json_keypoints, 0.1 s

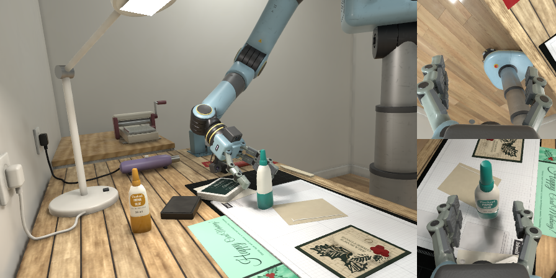R 363 -340 67, 40 73 -55, 87 -49 0, 75. L 501 241 210, 0 0 -100, 0 -100 0, 104. Camera 983 -208 287, -91 -37 -19, -36 93 -7
{"right": {"points": [314.8, -428.0, 133.3, 322.0, -317.2, 67.5, 404.8, -363.3, 67.2]}, "left": {"points": [500.7, 240.8, 330.0, 500.9, 178.9, 210.0, 500.9, 302.9, 210.1]}}

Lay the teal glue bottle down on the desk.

{"right": {"points": [317.3, -423.4, 129.4, 324.6, -312.9, 63.4, 407.0, -358.8, 63.1]}}
